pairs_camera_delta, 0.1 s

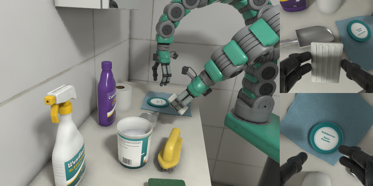R 97 -60 984, -5 92 38, 46 36 -81, 55, tips 0 -42 146, 12 28 146, -12 30 147. L 149 34 781, -48 53 69, 56 -42 71, 49, tips 0 33 145, 12 -33 147, -12 -33 147. Camera 442, 5 -92 -38

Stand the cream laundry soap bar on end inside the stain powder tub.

R: position x=+0 y=-3 z=-18 rotation rx=+0.0 ry=-0.5 rz=-0.2 grip=-16 thumb thumb_x=+0 thumb_y=+12 thumb_z=+0 index index_x=+0 index_y=-5 index_z=+0 middle middle_x=+0 middle_y=-5 middle_z=+0 | L: position x=-7 y=-5 z=-13 rotation rx=+4.5 ry=-0.2 rz=+7.6 grip=-15 thumb thumb_x=+0 thumb_y=-11 thumb_z=-3 index index_x=+0 index_y=+9 index_z=-1 middle middle_x=+0 middle_y=+9 middle_z=-1
